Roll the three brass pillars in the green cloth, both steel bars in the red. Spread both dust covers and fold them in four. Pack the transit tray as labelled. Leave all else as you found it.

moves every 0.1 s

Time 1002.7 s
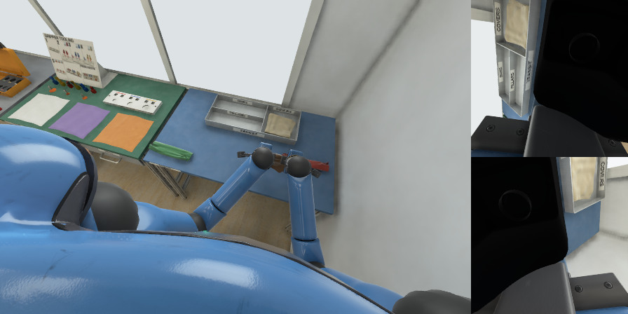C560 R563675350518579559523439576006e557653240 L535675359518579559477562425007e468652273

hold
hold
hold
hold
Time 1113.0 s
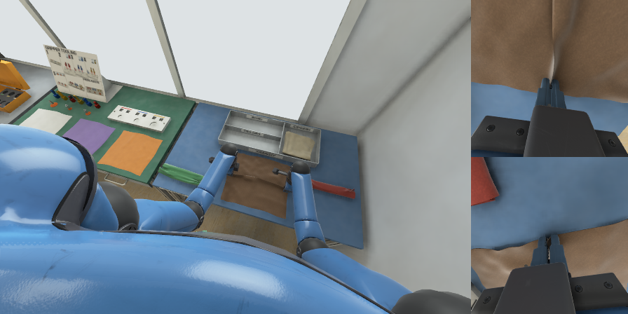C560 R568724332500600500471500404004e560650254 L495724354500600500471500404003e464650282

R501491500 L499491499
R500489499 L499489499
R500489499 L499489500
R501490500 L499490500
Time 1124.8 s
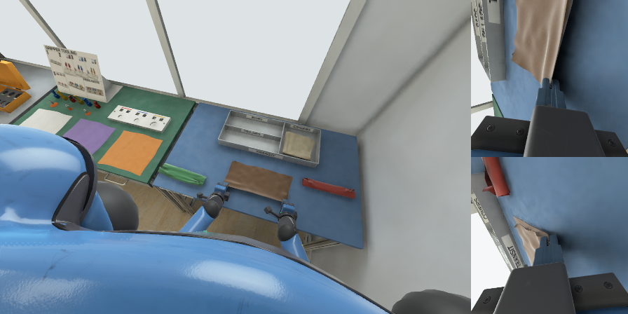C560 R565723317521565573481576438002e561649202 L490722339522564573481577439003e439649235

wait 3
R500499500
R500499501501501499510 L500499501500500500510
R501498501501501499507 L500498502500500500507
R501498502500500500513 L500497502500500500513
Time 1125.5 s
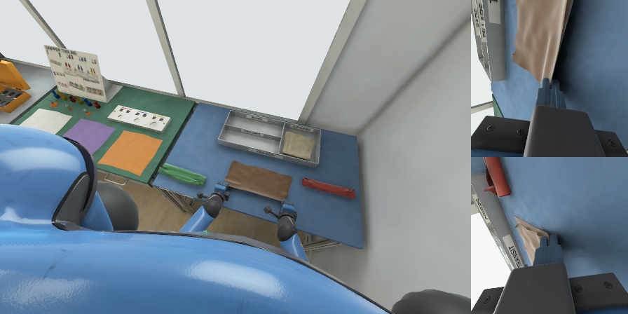C559 R565722317522564574481577439002e561650203 L490722340522564573481577439003e439649235

R501497502 L500497502
R501497502500500500512 L501497502500500500515
R501497502 L501497502
R501498502500500500510 L501497502500500500507
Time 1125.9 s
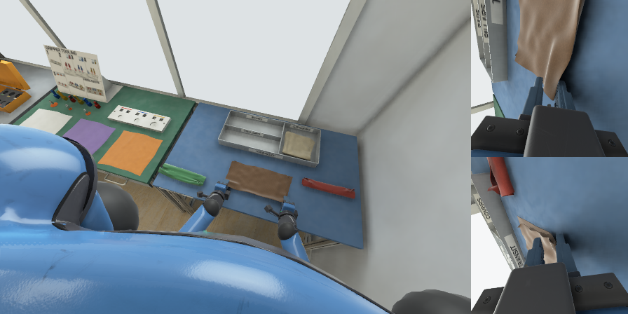C559 R565721318522564573482577438022e560650203 L490721340522564573481577439023e439649236

R500498502499500501500 L500497502499500500500
R500499499496500501510 L500498500497500501510
R499498496492500502500 L499497497493500502500
R498500492488500504511 L498499493488500503510
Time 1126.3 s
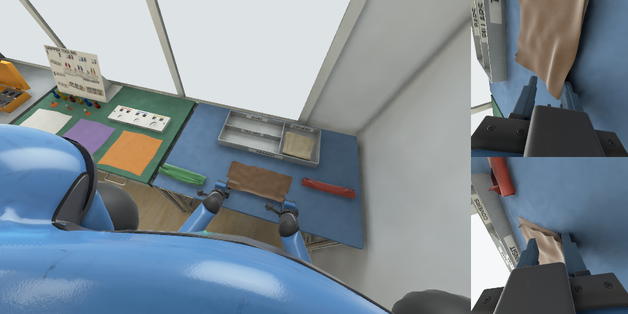C560 R565720318521569570480573434039e560650203 L490720340521569570480573434040e440649235

R497498492486500504500 L498497493486500504500
R497499490484500505507 L498497492484500505506
R498495495484500505500 L499494495484500505500
R499493499484500505506 L500494498484500505506
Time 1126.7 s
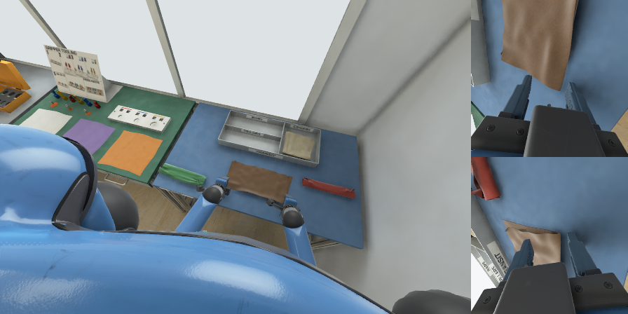C559 R564719315516584552476554420056e559651207 L489718338516584552476555420055e443650239

R499492502483500505500 L502494500483500505500
R499493502483500505506 L502493501483500505506
R499492503484500505500 L502492502484500505500
R499491504484500505503 L502491503484500505504
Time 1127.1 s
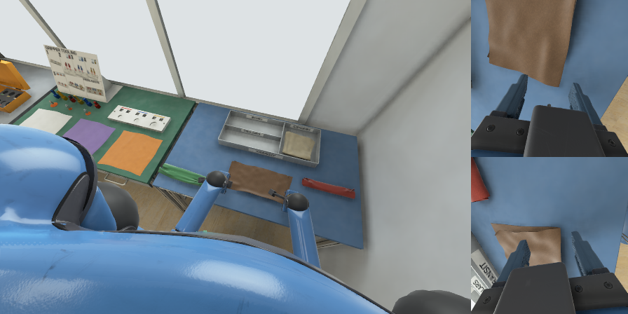C560 R563715315509595530473531409068e557653218 L490715337509595530472531409067e448653248

R499490506486500504500 L504491504486500505500
R499490509488500503505 L506491507488500504505
R499490513490500503500 L509490510490500503500
R499490516491500503500 L510490513491500503500
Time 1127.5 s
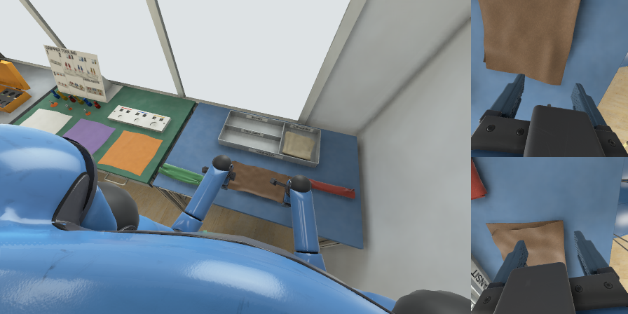C559 R563711319503599512472512405076e558653233 L492711340504599512471512405076e455653262

R499491516492500502500 L510491513492500502500
R499491515493500502500 L509491512493500502500
R498493511495500501500 L506493508495500502500
R499496506497500501500 L504495505497500501500
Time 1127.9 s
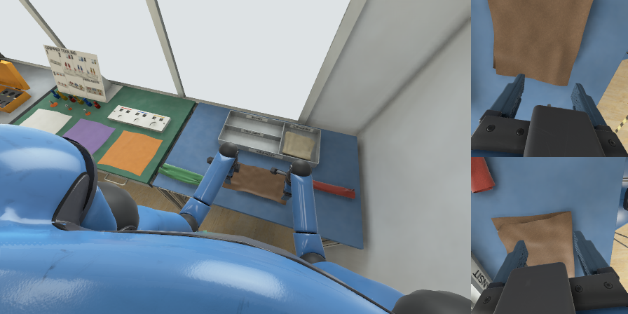C560 R562707325501600501472501404076e558652244 L496707345500600501470501404076e460652272

R499498502 L502498502
hold
hold
hold
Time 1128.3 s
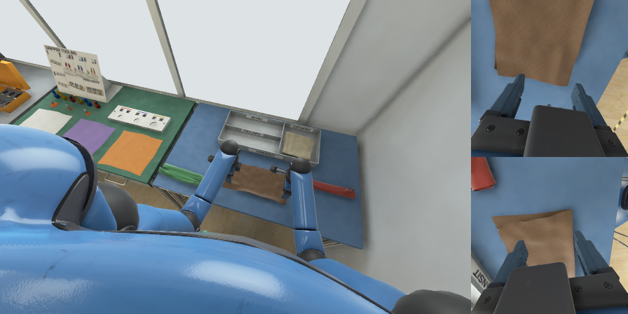C559 R562707326500600500472500404076e558652247 L497707346500600500471500404076e461652274

R500502502 L501501500
R499504505500500500504 L502503500
R498506509 L503506500
R497508512 L504509500500500500494
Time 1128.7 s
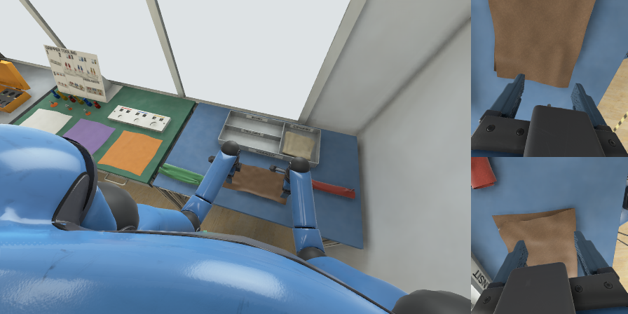C560 R562709328500600500472500404076e558651248 L498708346500600500471500404076e461652274

R497510515 L506511499
R496513517 L507513500
R496513518 L507513500
R496513518 L507513500
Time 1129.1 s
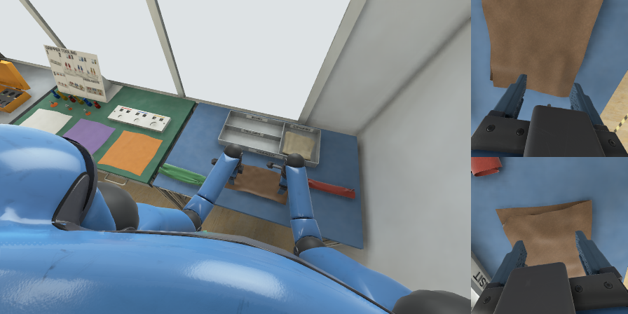C560 R560714336500600500472500404080e558649256 L500714346500600500471500404070e462652275

R497513516 L506513500
R497513512 L505513500
R498512509 L503513499
R499511506 L502512499
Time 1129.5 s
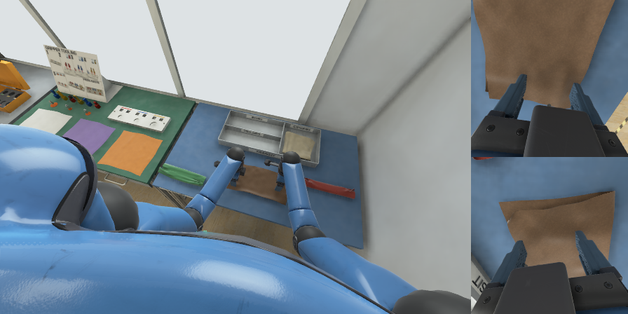C560 R559720341500600500472500404080e558647263 L502720346500600500470500404070e463652276

R499510503 L501511500
R499509502 L501509500
R499506502 L501506500
R500503501 L501503500
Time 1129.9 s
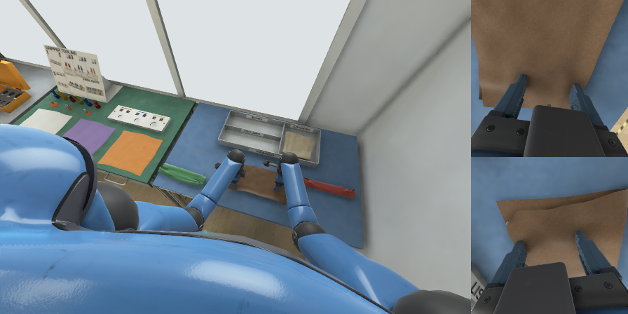C560 R559724343500600500472500404080e558646265 L503724346500600500470500404070e464651277

R500501500 L500501500
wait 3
R500501500 L500500500
hold
R500501500
L500501500
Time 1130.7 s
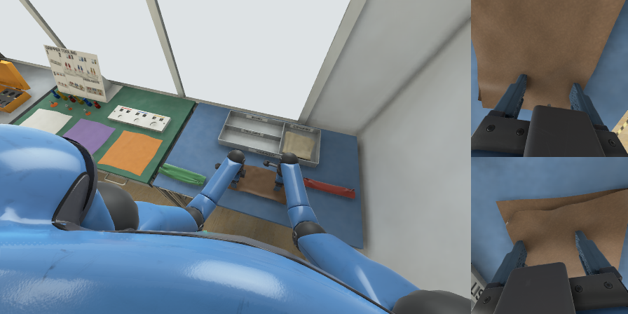C559 R559725343500600500472500404080e558646265 L503724346500600500470500404070e464651277

hold
R500502499
L500500500
hold
hold
R500501500
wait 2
R500502500 L500501500500499500500
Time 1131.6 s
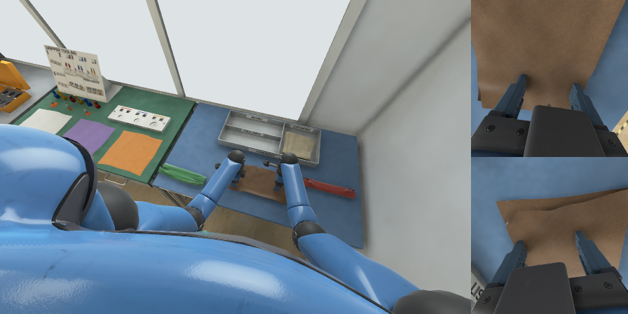C559 R559725343500600500472500404080e558646265 L503725346500600500470500404070e464651278

R500502501500498500500 L500501498500498500500
R500501503499495500500 L500500495500495500500
R500501506499492500500 L501500491500492500500
R500502509500489500500 L501501488500489500500
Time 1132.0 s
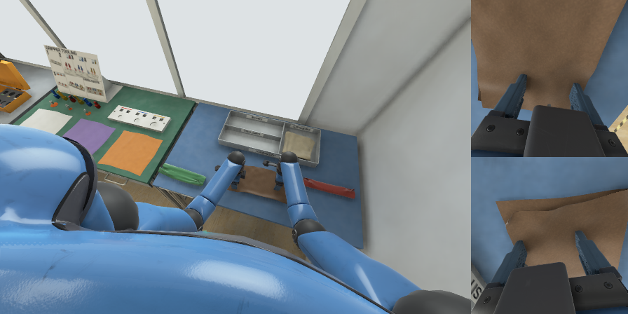C559 R559725344500600500478500402080e558645267 L503725344500600500478500403070e463652276

R500501510500488500500 L502501486500488500500
R500501509500487500500 L503501485500488500500
R499501509500487500500 L503501485500487500500
R499501509499487500500 L504501485500487500500
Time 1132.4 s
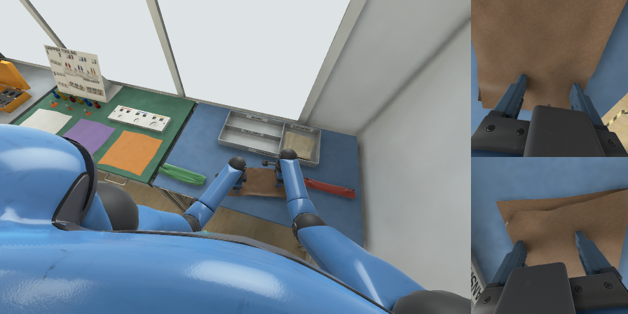C559 R558725348500600501497501400080e558643272 L504725337500600500497500400070e461653271

R498501509499487500500 L505501486500488500500
R498501508500488500500 L506501486499488499500
R498501507500488500500 L506501486499488499500
R498501507500488500500 L506501486500488500500
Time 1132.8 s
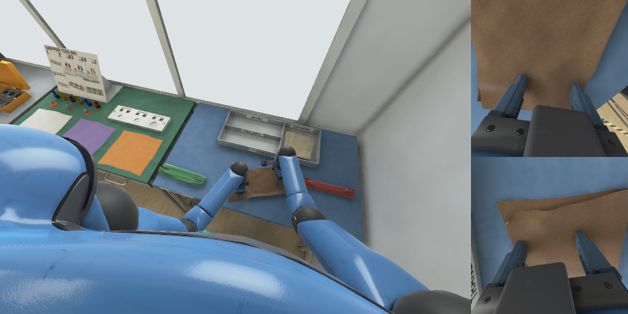C559 R558725352500600500515500401080e557640276 L507725331500600500515500401070e460653268

R498501507500488500500 L507501486500488500500
R497501507499488500500 L508501486500488500500
R496501506499488500500 L509501487500489500500
R496501506500488500500 L509501488499489500500
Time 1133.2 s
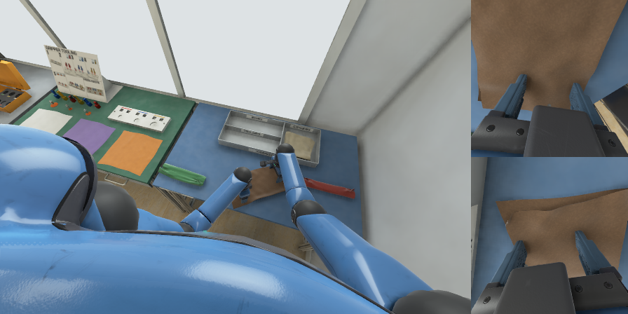C559 R556725355500600500533500406080e557638280 L510725325500600501533501405070e458653265

R497501506500488500500 L509501487499488500500
R497501505500489500500 L509501487500489500500
R496501504499489500500 L510501489500489500500
R495501504499489500500 L511501490500489499500
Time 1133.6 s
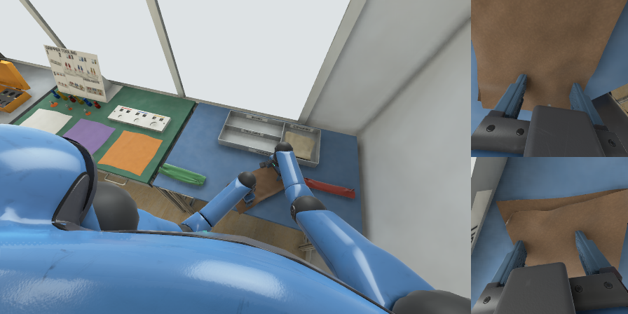C559 R555725357500600500549500413080e556636283 L514725320500600500549500413070e458653264

R496501504500489500500 L512501490500489499500
R496501503500489500500 L512501490499489500500
R496502503499489500500 L513501491499490500500
R496501503499489500500 L513501491500490500500
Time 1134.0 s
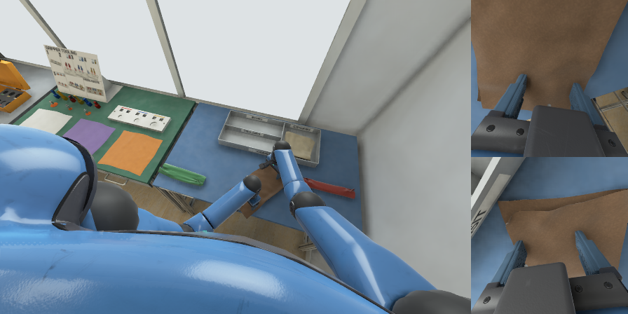C559 R553725359500600500562500422080e556634286 L519725316500600500562500422070e459653265

R496501503500489500500 L513501491500489500500
R496501503500489500500 L513501491500489500500
R496501503500489500500 L513501493500490500500
R496501503500489500500 L514501494499490499500
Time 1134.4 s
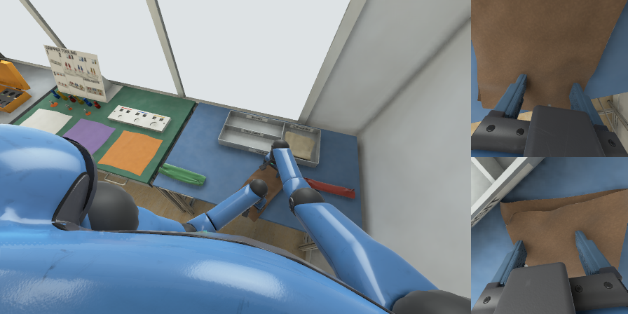C559 R552725360500600501574501433080e555632288 L525725312500600501574501433070e461653265

R496501503499490500500 L515501495499489499500
R496501503499490500500 L515500496500489500500
R496501503500489500500 L515501496500490500500
R497501502500489500500 L516501496500490500500
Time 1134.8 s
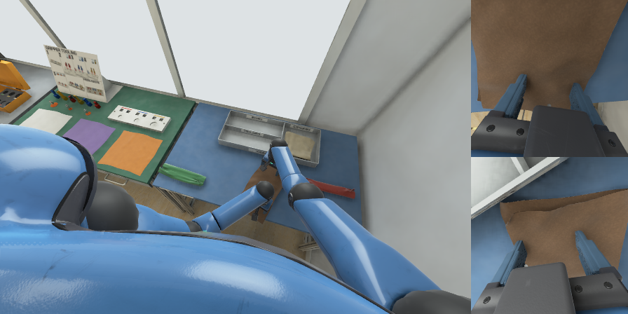C559 R550725362500600500584501446080e554630290 L531725310500600500584500446070e465653267

R497501502500490500500 L515500497500490500500
R496501502500490500500 L516500498500490499500
R496501502500490499500 L516501498500490499500
R497501501500490499500 L515501498500491500500
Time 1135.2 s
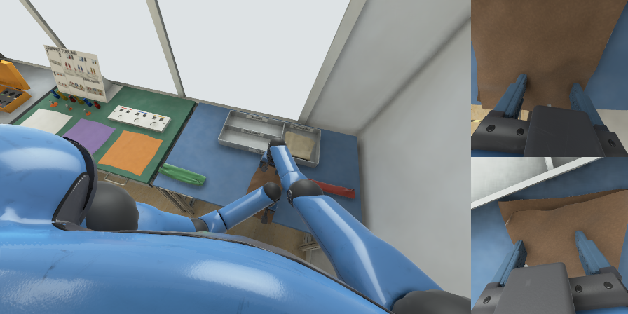C559 R548725363500600501591500460080e553628292 L538725308500600501591500459070e469652269

R497501501499491500500 L514501499499491500500
R497501500499492500500 L512500499499492500500
R498501500500494500500 L509501500500495499500
R499501500 L505501500500497499500
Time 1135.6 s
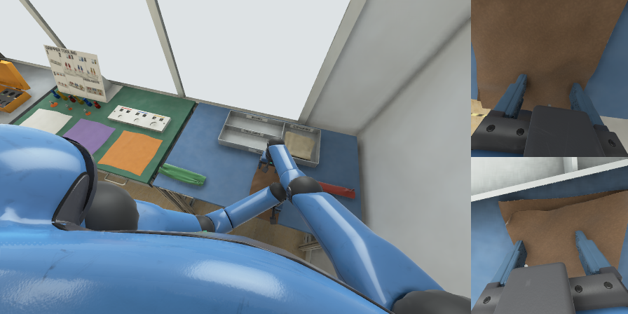C560 R547725363500600500596500471080e552626294 L543725308500600500595500470070e474651271

hold
L501501500500500500500
L500501500
hold
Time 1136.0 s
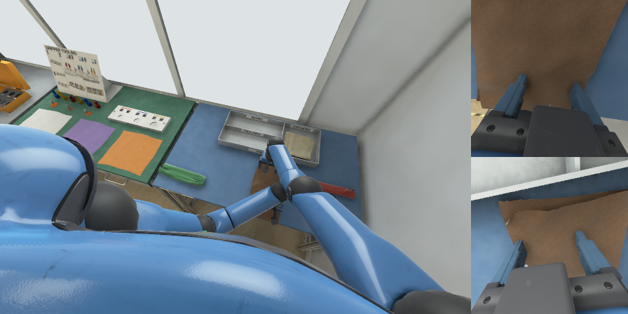C559 R547725363500600500596500471080e553626294 L544725308500600500596500471070e474651271

hold
L500499500501500499500
L499497500503500499500
L499495501507500498500
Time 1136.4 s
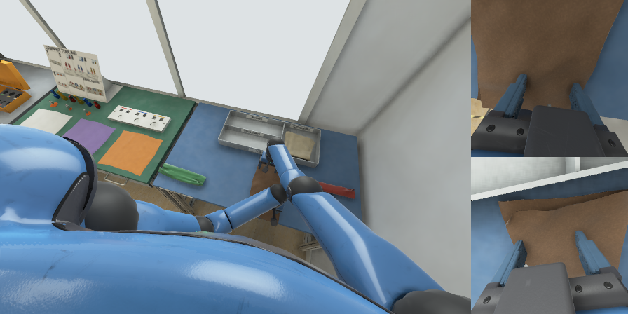C559 R547725363500600500596501471080e552626294 L543724308501600504596500471070e473651270

L498493502509501497500
L496492502509502497500
L492492504507503498500
L487494506504504499500
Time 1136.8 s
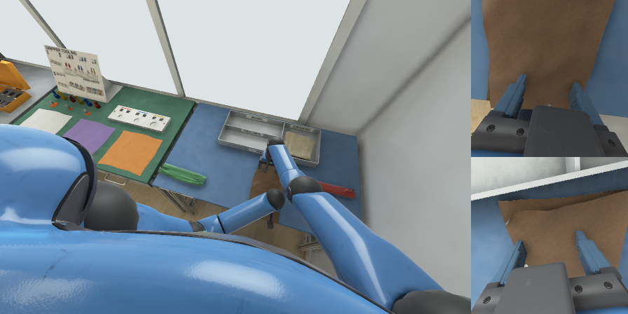C559 R547725363500600500596501471080e552626294 L541721309505599515595500468070e467652266

L484496508502506500506
L482496509501507501500
L481496509501508502500
L481497509501507502500
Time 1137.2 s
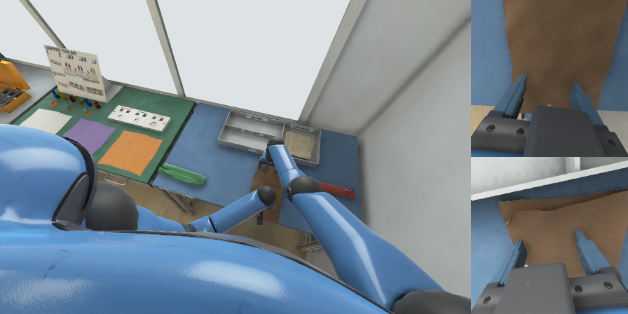C559 R547725363500600500596501471080e552626294 L533719313505599516591502458074e461653264

L483497508501506501500
L488498506500505501500
L492499504500503501500
hold
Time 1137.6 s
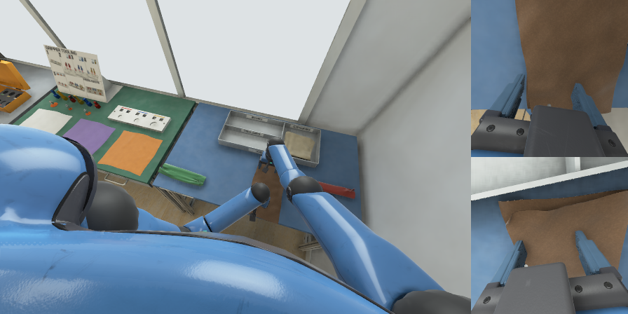C559 R547725363500600500596500471080e553626294 L528718315505599516588503452076e458653263

hold
hold
R500500499 L499499502500502500500
R500498499500499499500 L497498504499504501500
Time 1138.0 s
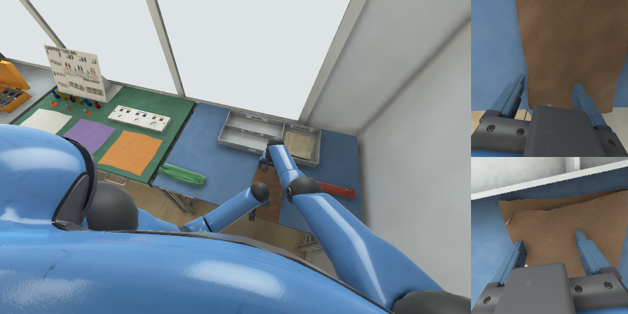C559 R547724363500600500596500471080e552626293 L527718316505599516587503450076e458653262

R501496499500498499500 L495498506498506501500
R501493499500497500500 L493497508498509502500
R502490499500496500500 L491495510498512502500
R502489498500496500500 L491495511497514503504
